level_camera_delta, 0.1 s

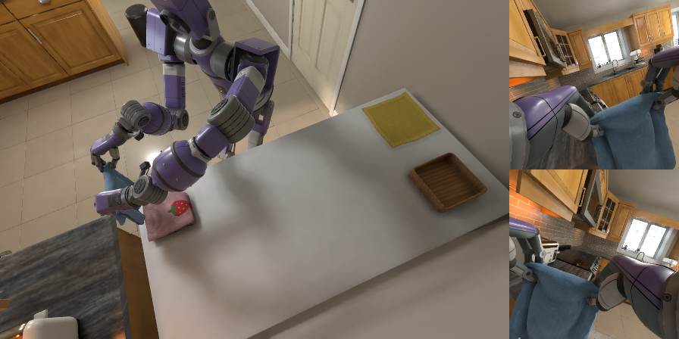R -570 713 403, -25 85 -46, -84 -42 -33, 2, tips 16 39 124, 21 58 127, 2 55 126, -13 48 121. L -523 714 281, -49 85 17, 85 42 32, 3, tips 18 -35 125, 21 -55 127, 4 -52 125, -13 -47 122. Base. Camera 1833, -8 88 47, 100 9 0

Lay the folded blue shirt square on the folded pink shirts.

R491504491500500500498t504537480i499474488m502488493r500500500 L492503491500499500497t502460479i498526488m501511495r500500500
